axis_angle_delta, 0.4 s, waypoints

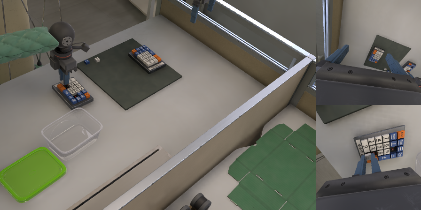R 551 -205 57, 0 0 -100, 98 -20 0, 16. L 821 258 286, 0 0 -100, 0 -100 0, 110. Camera 1389 -927 1088, -35 60 -72, 78 61 13

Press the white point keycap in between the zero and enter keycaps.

right position: 0.0 0.0 -0.8; rotation: 0.11 -0.23 -0.97 0.1; gripper: 1.1
left position: -0.1 0.0 0.0
